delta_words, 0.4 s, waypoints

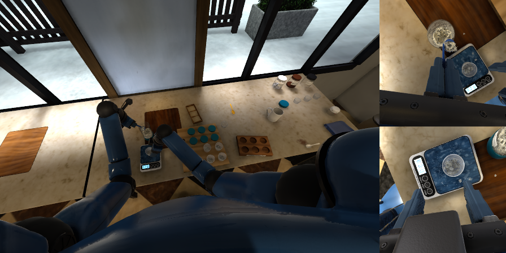R -214 764 327, -42 91 0, -1 0 100, 66. L -323 659 436, 9 95 30, 81 11 -57, 6. Base. Head -10 57. Camera 922, 0 84 54, 100 0 0

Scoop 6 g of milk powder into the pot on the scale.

R up 1 near 1 tipaway 0 L right 20 down 39 near 66 tipaway 0 close 6 B500501500 E500500
